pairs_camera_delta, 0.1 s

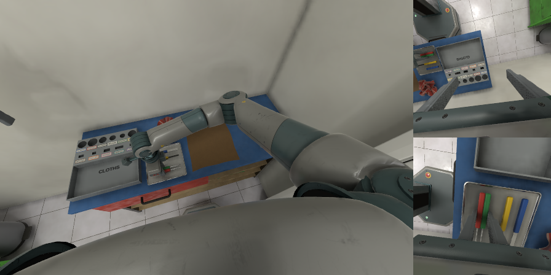R -216 159 714, 0 52 85, -27 -82 50, 27. L -618 -36 395, 0 53 85, -98 18 -11, 128. Base. Head -12 58. Camera 1487, 0 -53 -85

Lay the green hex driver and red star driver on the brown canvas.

R: position x=+1 y=-6 z=-6 grip=-6 | L: rotation rx=+0.0 ry=+0.0 rz=+0.0 | base forward=+0 left=+0 turn_left=+0.0
